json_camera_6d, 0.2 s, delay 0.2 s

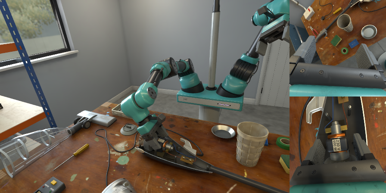R 66 185 686, 60 79 10, -49 46 -74, 68. L 486 -194 609, -40 89 -24, -21 17 96, 94. Camera 540, -11 -90 -41
{"right": {"position": [0.066, 0.185, 0.686], "rotation": [0.633, -0.398, -0.664, -0.487, 0.463, -0.741], "gripper": 0.068}, "left": {"position": [0.486, -0.194, 0.609], "rotation": [-0.894, -0.433, -0.116, -0.207, 0.169, 0.964], "gripper": 0.094}}

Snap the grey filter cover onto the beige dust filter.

{"right": {"position": [0.053, 0.162, 0.681], "rotation": [0.649, -0.376, -0.661, -0.502, 0.441, -0.744], "gripper": 0.068}, "left": {"position": [0.486, -0.194, 0.609], "rotation": [-0.894, -0.433, -0.116, -0.207, 0.169, 0.964], "gripper": 0.094}}
